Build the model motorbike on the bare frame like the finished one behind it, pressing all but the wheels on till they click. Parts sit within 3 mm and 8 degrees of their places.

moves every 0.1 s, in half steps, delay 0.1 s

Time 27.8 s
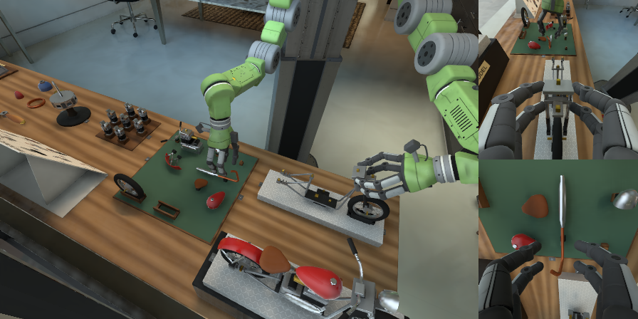C549 R490657381505598479544517588049t518467646i518533647m482533647r482467647e524601461 L584627348430563534544499590038t518527646i518472646m482474646r482526646e630569402

R503506501
L503498503
L502498506
hold
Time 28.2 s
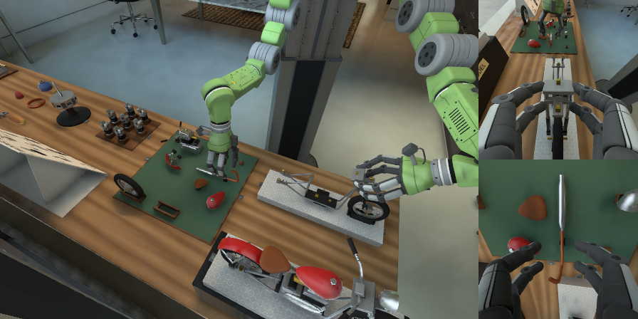C549 R490658380504598479544517588049t518467646i518533647m482533647r482467647e524601461 L584628348430563534543499590038t518527646i518472646m482474646r482526646e630569402

hold
L500496506
R503498501
L500496506
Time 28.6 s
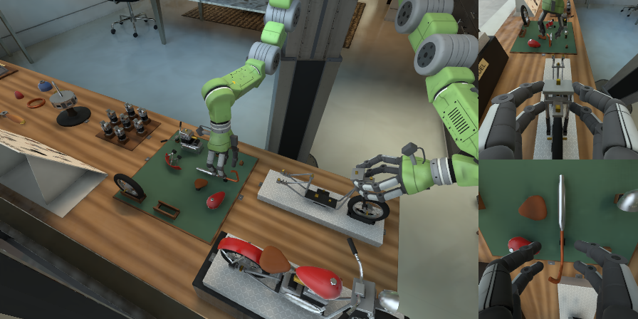C549 R490658380504598479544517588049t518467646i518533647m482533647r482467647e524601461 L584628348430563534544499590038t518527646i518472646m482474646r482526646e630569402

R503498503 L500496506
hold
hold
L502498506499500498500
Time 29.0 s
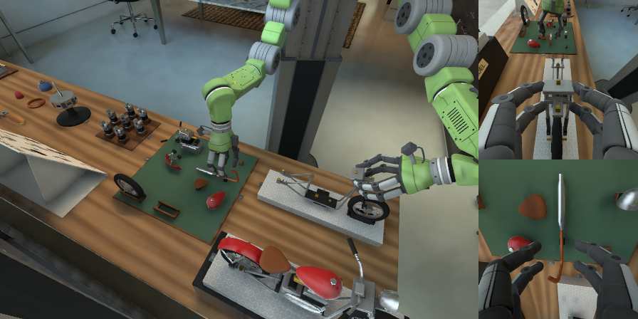C549 R491657380504598479544517588049t518467646i518533647m482533647r482467647e525601462 L584628348430563534544499590038t518527646i518472646m482474646r482526646e630570402

L504502505497498497500
L505506502
L508508503
L509510501
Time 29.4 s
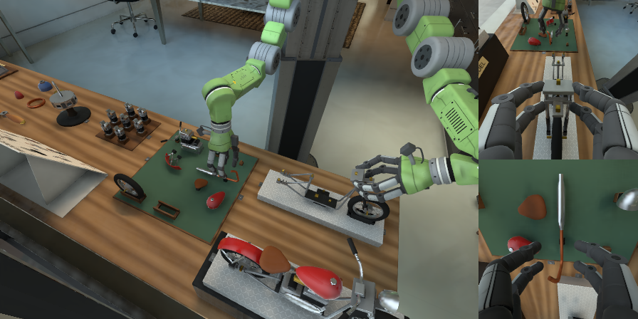C549 R491657381504598479544517588049t518467646i518533647m482533647r482467647e525601462 L585630348431565533543500590038t518527646i518472646m482474646r482526646e630571403

L509514501
L508514499
L509512501
L506506504
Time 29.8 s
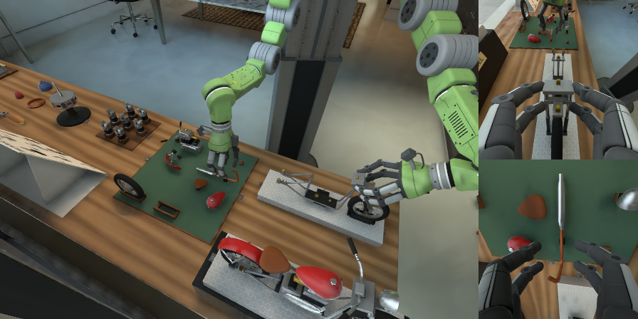C549 R491658380504598479544517588049t518467646i518533647m482533647r482467647e525601462 L586633347431564533543500590038t518527646i518472646m482474646r482526646e631568400

L505504507499500498500
hold
hold
hold
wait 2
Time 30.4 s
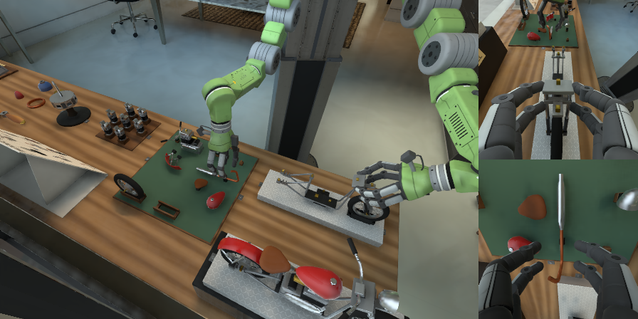C549 R491658380504598479544517588049t518467646i518533647m482533647r482467647e525601462 L587634347431565533543500590038t518527645i518472646m482474646r482525646e631568400

L501496508
Le501506504
hold
hold
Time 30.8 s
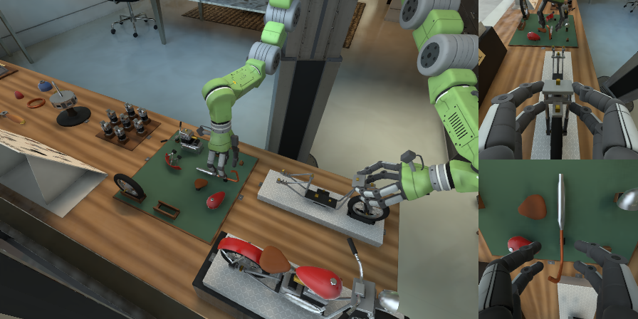C549 R491658380504598479544517588049t518467646i518533647m482533647r482467647e525601462 L587634347432565533543500590038t518527645i518472646m482473646r482525646e631569401

Lt500491497i500515496m500513496r500489497
Lt500497499i500505499m500505499r500496499
Lt500501500i500499500m500499500r500501500
Lt500501500i500499500m500499500r500501500
Lt500502500i500499500m500499500r500502500
Lt500502500i500498500m500498500r500502500
Lt500504500i500497500m500496500r500504500
Lt500502500i500496500
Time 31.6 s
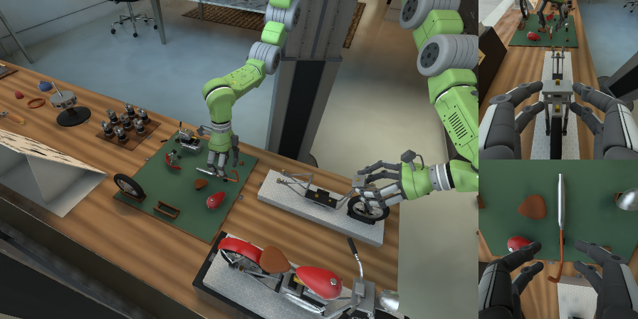C549 R491658381504598479544517588049t518467646i518533647m482533647r482467647e525601462 L587634347431565533543500590045t518529645i518469646m482470646r482528646e631569401

Lt500502500i500498500m500497500r500504500
Lt500502501m500498500r500504500
hold
hold
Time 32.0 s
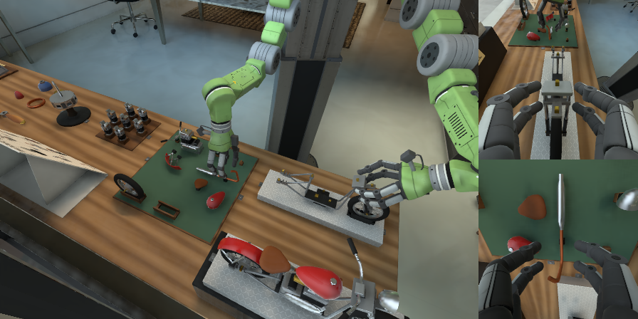C549 R491658381504598479544517588049t518467646i518533647m482533647r482467647e525601462 L587634347431565533543500590051t518533646i518466646m482467646r482533646e631569401

Lt500501500
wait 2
L510486503e505504502
L517474500e509504501
L520470496e510494498
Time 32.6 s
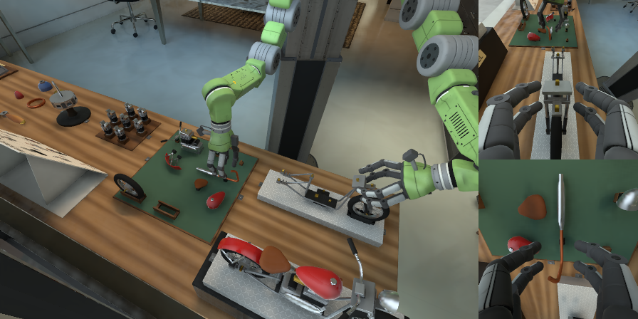C549 R490658380504598479544517588049t518467646i518533647m482533647r482467647e525601462 L588632347432565533543500590051t518534646i518466646m482467646r482533646e632569401

L517472500e509490495
L510482503e505492496
Le501496497
hold
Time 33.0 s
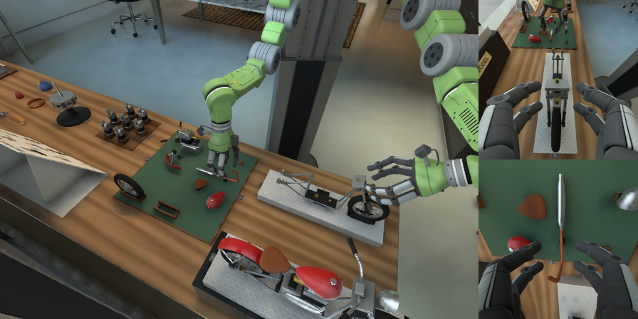C549 R491658381504598479544517588049t518467646i518533647m482533647r482467647e525601462 L591628346431565533543500590051t518534646i518466646m482467646r482533646e633569401

hold
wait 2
L496488506493500488500t500495500i500505500m500505500r500496500e488538518
L490480508487500473500
L484474515481500462500r500496500
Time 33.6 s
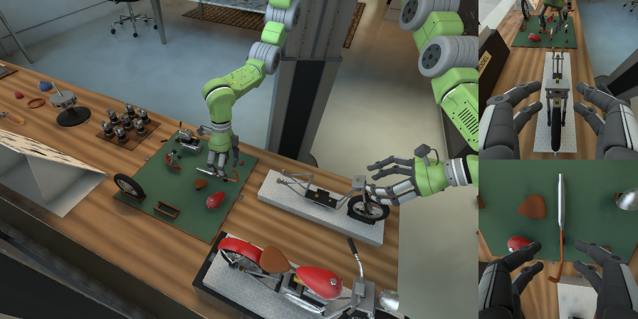C549 R491658380504598479544517588049t518467646i518533647m482533647r482467647e525601462 L590627346436570531543500590047t518532646i518468646m482468646r482532646e631576405

L481468516477502453500t500496500i500504500m500505500r500496500
L482474514474502446500t500496500i500504500m500505500r500496500
L488486509474500444500t500496500i500504500r500496500
L493500505474500444500t500496500i500504500m500505500r500496500
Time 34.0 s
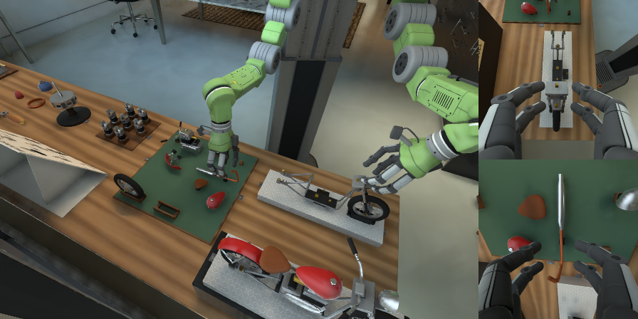C549 R490657381504598479544517588049t518467646i518533647m482533647r482467647e525601462 L587623348467593516543500590037t518526646i518473646m482474646r482527646e620581413

L497506503474500446500t500496500i500504500m500504500r500496500
L499508503477500453500t500496500i500504500m500504500r500496500
L500508504483500462500t500496500i500504500m500504500r500496500
L501504504489500477500t500496500i500504500m500504500r500496500
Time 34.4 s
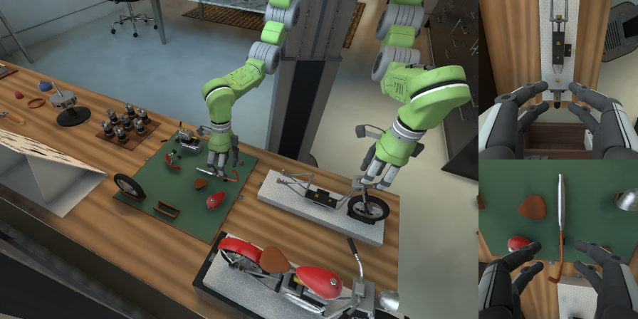C549 R490658380504598479544517588049t518467646i518533647m482533647r482467647e525601462 L587624347503600498543500590028t518522646i518478646m482479646r482523646e610585418

Lt500496500i500504500m500504500r500496500
L501498502499502498500t500496500i500504500m500504500r500496500
R503498501 Lt500496500i500504500m500504500r500496500
Lt500496500i500504500m500504500r500496500
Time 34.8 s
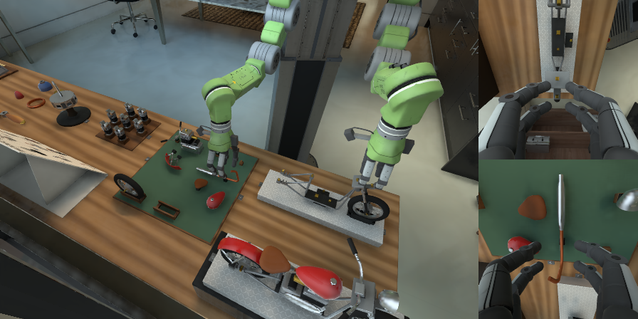C549 R490658381504598479544517588049t518467646i518533647m482533647r482467647e525601462 L587625347511599495543500590019t518517646i518482646m482483646r482518646e608585419

Lt500496500i500504500m500504500r500496500
L503502503t500496500i500504500m500504500r500496500
L507506502t500496500i500504500m500505500r500496500
L507510502t500496500i500504500m500505500r500496500
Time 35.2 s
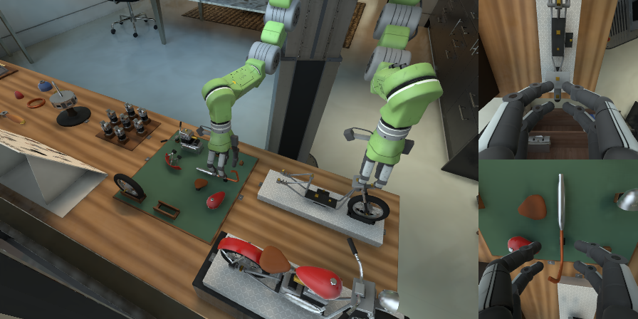C549 R490658380504598479544517588049t518467646i518533647m482533647r482467647e525601462 L587625347511599495543500590009t518512646i518487646m482488646r482514646e609586419

L507512502t500496500i500504500m500505500r500496500
L508514503t500496500i500504500m500505500r500496500
L508520503i500504500m500505500r500496500
L510526503t500495500i500505500r500496500
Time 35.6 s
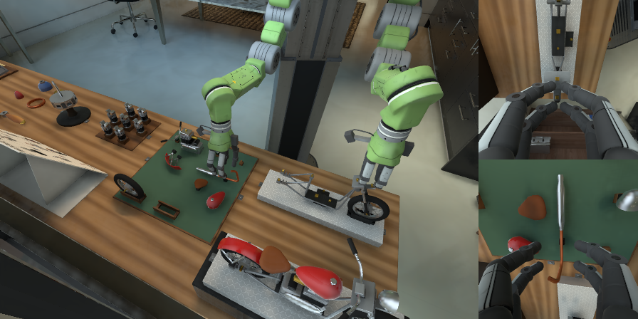C549 R490657381504598479544517588049t518467646i518533647m482533647r482467647e524601461 L588626347510599494544501590004t518509646i518489647m482493647r482510646e609586419

L511530502r500496500
L512536504i500505500r500495500
L514544503
L514546503i500506500
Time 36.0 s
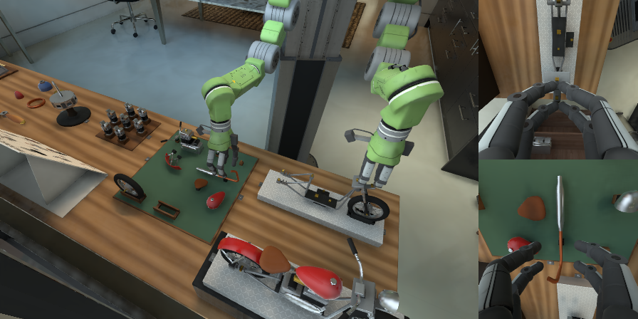C549 R490657381504598479544517588049t518467646i518533647m482533647r482467647e524601461 L588626347509599494544502590001t518507647i518490647m482494647r482507647e610587419

hold
hold
L510520503t500501500i500500499
L505498502t500507500i500495500m500496499r500504499
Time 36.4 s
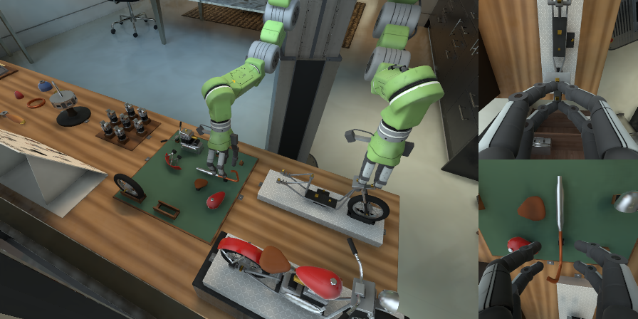C549 R490657381504598479544517588049t518467646i518533647m482533647r482467647e524601461 L588627347509599494544502590000t519505646i518491647m482494648r482507648e610586419

L515476501501500497500t500516501i500487501m500486500r500514500
L532460498499500503500t500521501i500482501m500480499r500520499
L560476488498500507500i500485500
L585508471501500508500
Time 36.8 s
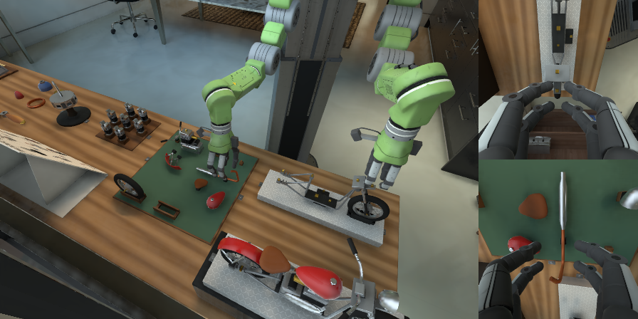C549 R491658380504598479543517589049t518467646i518533647m482533647r482467647e525601461 L593622345508600495543501590028t519523647i518479647m482480647r482520647e613585418

L593542457504500509500
L587566449506500510500m500498500r500502500
L575572449505500509500
L563562458504500505500
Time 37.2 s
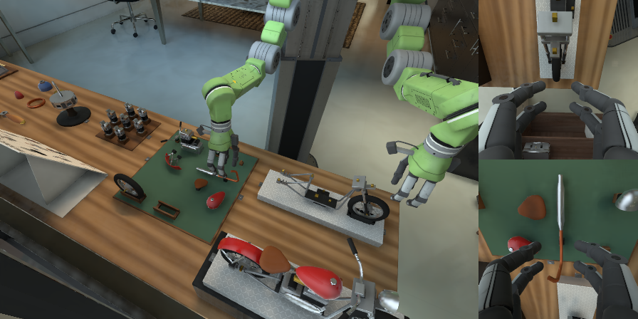C549 R491657381504598479544517588049t518467646i518533647m482533647r482467647e524601462 L611632336501600499543501590038t519527647i518473646m482473647r482527646e624583411

L549544470
L536524482497500499500
L519510495
hold
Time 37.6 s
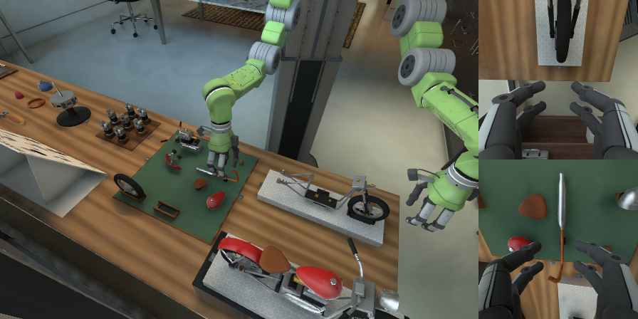C549 R491657380504598479544517588049t518467646i518533647m482533647r482467647e525601462 L621641329500600501543500590039t519527647i518472646m482473647r482527646e627579407

hold
hold
hold
hold
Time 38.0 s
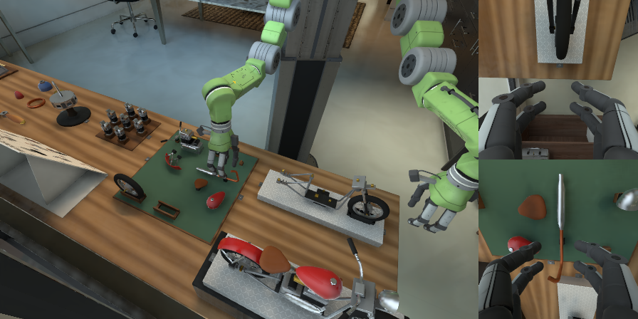C549 R490658380504598479544517588049t518467646i518533647m482533647r482467647e525601462 L621641329500600500543500590039t519527647i518472646m482473647r482527646e627579407

L501498502
L500500500
L500500500
hold
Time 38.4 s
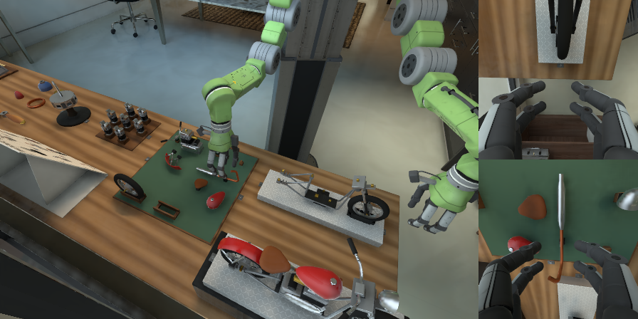C549 R491657380504598479544517588049t518467646i518533647m482533647r482467647e525601462 L621642329500600500543500590039t519527647i518472646m482473647r482527646e627579406

hold
hold
R501512502500502500500t500504500i500495500m500495500r500504500
R501526502498502501500r500505500
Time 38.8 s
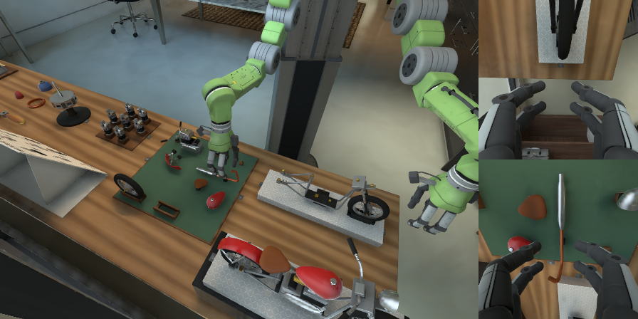C549 R491659380504598479544517588048t518468646i518532647m482532647r482468647e525601462 L621642329500600500543500590039t519527647i518472646m482473647r482527646e627579406

R501532502499502503500t500505500i500494500m500494500
R501532502t500505500i500494500m500494500r500505500
R503530501i500494500m500494500r500505500
R503526501t500504500i500494500m500494500r500505500
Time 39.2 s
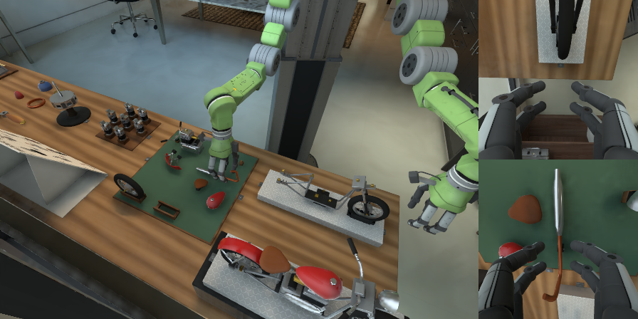C549 R490666380503598479545517588035t518474646i518525647m482525647r482474647e525603462 L621642329500600500543500590039t519527647i518472646m482473647r482527646e627579406

R501520504t500504500i500494500m500494500r500505500
R501510502t500504500i500494500m500494500r500505500
R501504502t500504500i500494500m500494500r500505500
Rt500504500i500494500m500494500r500505500
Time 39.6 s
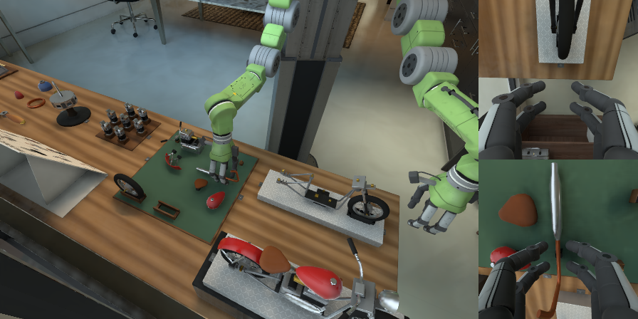C549 R491669380503598479545517588023t518479646i518518647m482518647r482480647e525604462 L621642329500600500543500590039t519527647i518472646m482473647r482527646e627579406

Rt500504500i500494500m500494500r500505500
Rt500504500i500494500m500494500r500505500
Rt500504500i500494499m500494499r500505500
Rt500504500i500494499m500494499r500505500
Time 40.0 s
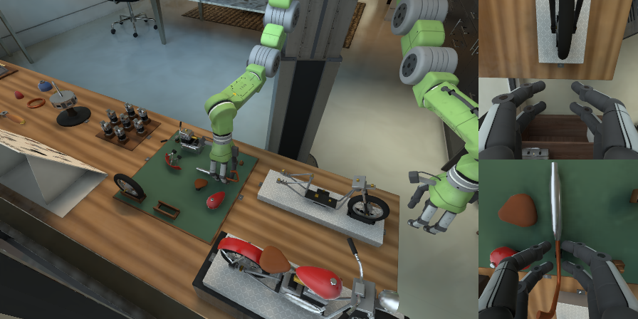C549 R491669380503598479545518588011t518484646i518511647m482511647r482485647e525604462 L621642329500600500543500590039t519527647i518472646m482473647r482527646e627579406

Rt500504500i500494500m500494500r500505500
Rt500504500i500495500r500505500
Rt500504500i500496500m500501500r500500499
Rt500502499i500495498m500495498r500505498
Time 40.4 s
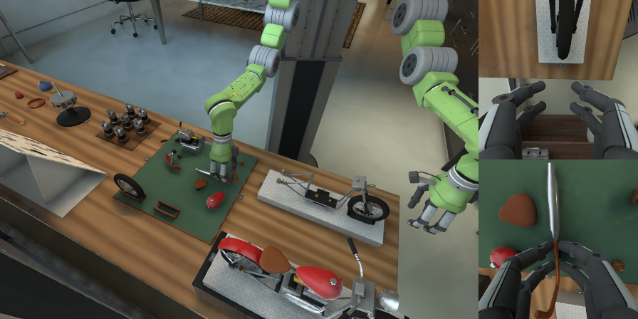C549 R491669380503598479545518588004t518487647i518507647m482509647r482488647e525604462 L621642329500600500543500590039t519527647i518472646m482473647r482527646e627579406

Rt500508496i500486493m500485493r500514494
R501498502t500514493i500478487m500477488r500523489
R505480502t500516492i500476486m500475486r500525487
R516460502
R548450501501500502500m500477487
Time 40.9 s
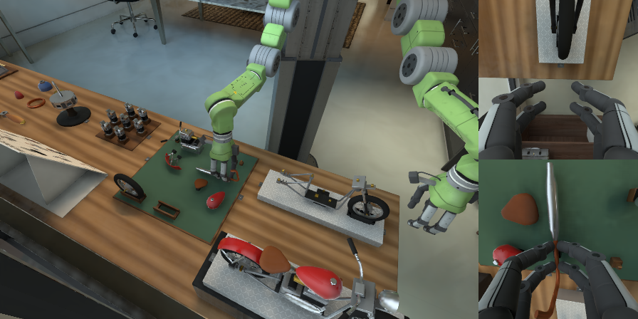C549 R492665380503598479545518588001t518488646i518505646m482506646r482489646e526604463 L621642329500600500543500590039t519527647i518472646m482473647r482527646e627578406

R579448499503500503500i500478487
R602446497503502503500
R611446493503500503500
R615448492505500502500
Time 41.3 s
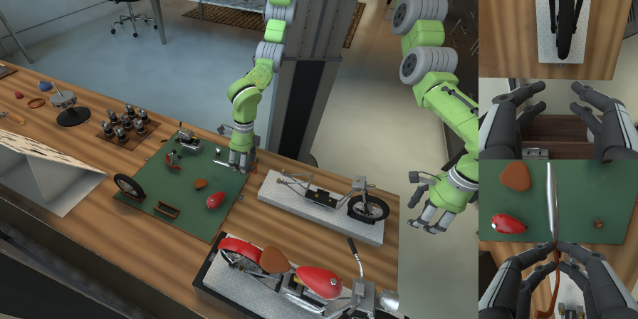C549 R512654380500598481545517588001t518488646i518505646m482506646r482489646e531602466 L621642329500600500543500590039t519527647i518472646m482473647r482527646e627578406

R616450489
R615452485503500501500
R616456483503500501500
R616462478503500503500
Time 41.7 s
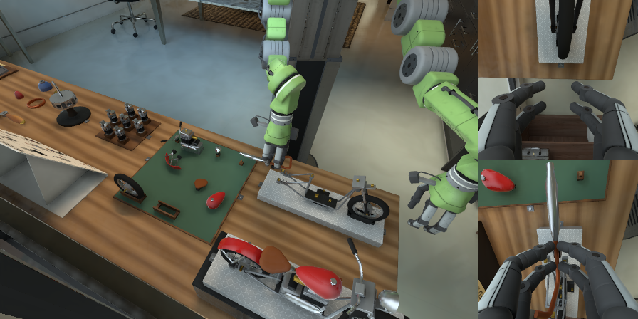C549 R537644376498599483545516588001t518488646i518505646m482506646r482489646e535599463 L621642329500600500543500590039t519527647i518472646m482473647r482527646e627578406

R619468475
R619478471501500502500
R616492468501500502500
R600522470
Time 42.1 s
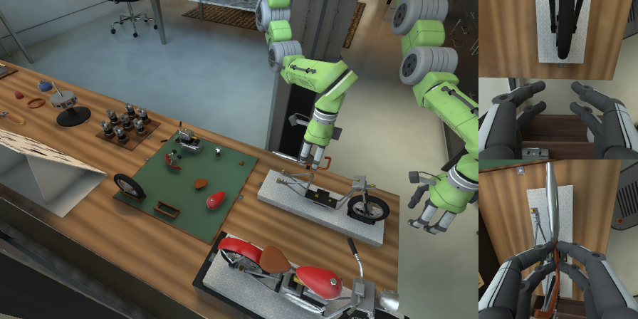C549 R562639370495599485545516588001t518488646i518505646m482506646r482489646e543596451 L621642329500600500543500590039t519527647i518472646m482473647r482527646e627579406

R577548472500498500500
R542562481
R513562490497500499500
R499556496
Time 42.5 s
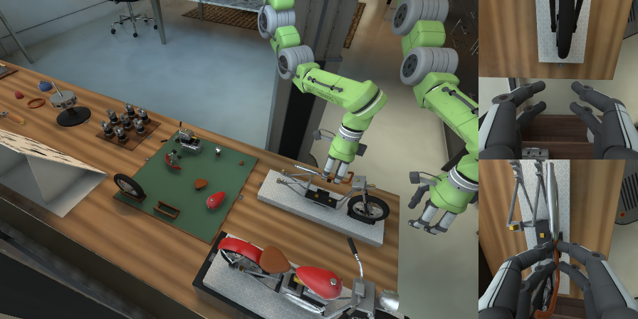C549 R574651365494599485544516588001t518488646i518505646m482506646r482489646e548598446 L621642329500600500543500590039t519527647i518472646m482473647r482527646e627579406

R495544498
R494526500
hold
hold
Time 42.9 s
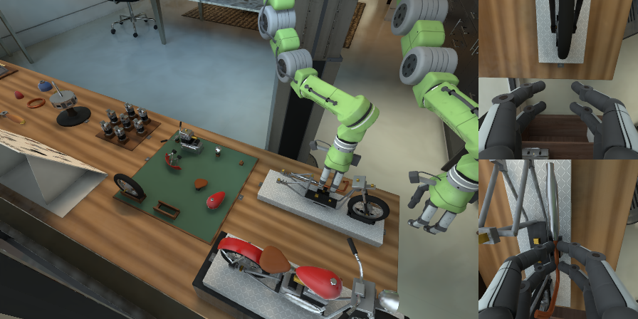C549 R573658365494599484544517588001t518488646i518505646m482506646r482489646e548600446 L621642329500600500543500590039t519527647i518472646m482473647r482527646e627579406

hold
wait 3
R497500503
hold
hold
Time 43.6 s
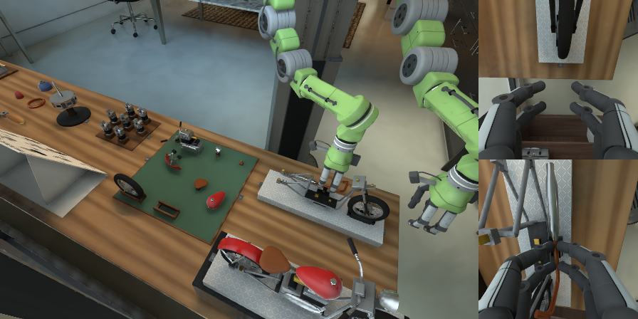C549 R573658365494599484544517588001t518488646i518505646m482506646r482489646e547600447 L621642329500600500543500590039t519527647i518472646m482473647r482527646e627579406

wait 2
R501502502497500499500
R501506502
R499508503
R499510503
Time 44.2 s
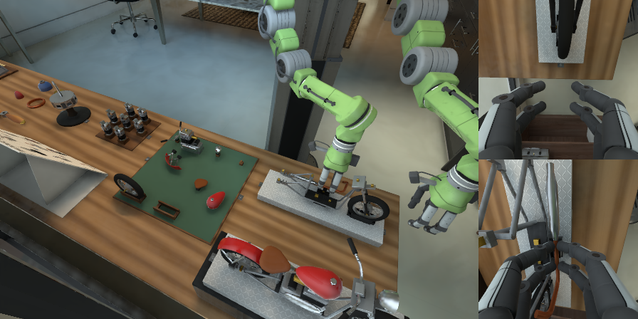C549 R573659365495598483544517588001t518488646i518505646m482506646r482489646e547601447 L621642329500600500543500590039t519527647i518472646m482473647r482527646e627579406

R499510503
R501508502
R501506502
hold
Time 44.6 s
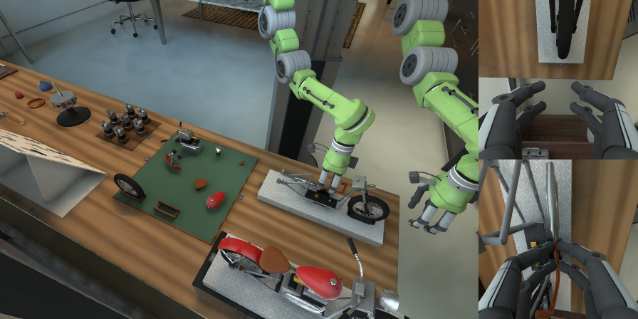C549 R573661365495598483544517588001t518488646i518505646m482506646r482490646e547601447 L621642329500600500543500590039t519527647i518472646m482473647r482527646e627579406

hold
Rt500508497i500489495m500487494r500513495
Rt500501500i500499500m500499500r500501500
Rt500499500i500501500m500501500r500499500
R499504503t500498500i500501500m500501500r500499500
Rt500498499i500502499m500502499r500498499
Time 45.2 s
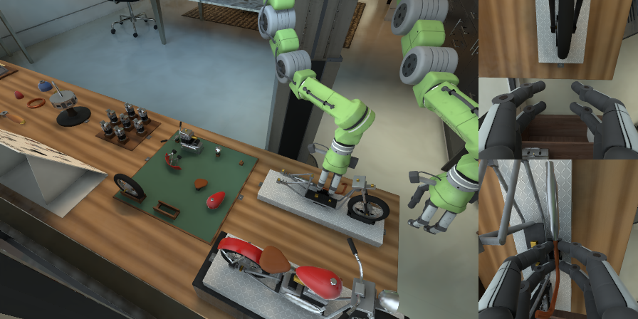C549 R573661365495598483544518588005t518486646i518507646m482508647r482487647e547601447 L621642329500600500543500590039t519527647i518472646m482473647r482527646e627579406

hold
Rt500499500
Ri500501500m500501500
Rt500501500i500503500m500503500
Ri500506501m500505501
